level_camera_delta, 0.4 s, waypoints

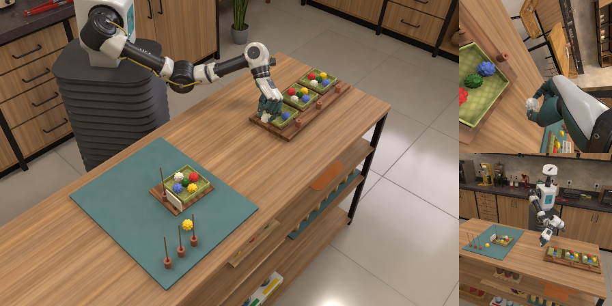R 127 995 1177, -27 91 -33, 77 0 -64, 14, tips 15 26 124, 16 66 125, 6 44 64, -10 42 58, -21 41 53. Base. Camera 1095, 0 71 71, 100 0 0

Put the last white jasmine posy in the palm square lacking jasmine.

R532524575500502500486t501508499i501493499m500500500r500500500l500500501 B500500500
